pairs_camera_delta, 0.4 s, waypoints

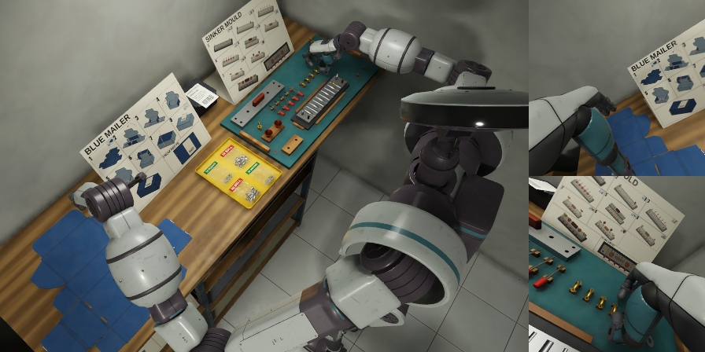R 224 -459 1842, -4 54 84, -79 -53 30, 16, tips 24 33 133, 26 84 136, 9 54 93. L -443 105 1195, -3 54 84, 86 45 -26, 119, tips 21 13 152, 30 -130 154, 6 -130 154. Base. Camera 1342, 3 -54 -84

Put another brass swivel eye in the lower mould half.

R: position x=-2 y=+7 z=+11 rotation rx=+0.0 ry=+0.2 rz=+0.4 grip=+1 thumb thumb_x=+0 thumb_y=-1 thumb_z=+0 index index_x=+0 index_y=+0 index_z=+0 middle middle_x=+0 middle_y=+0 middle_z=-1 | L: position x=+0 y=+0 z=+0 | base forward=+0 left=+0 turn_left=+0.0
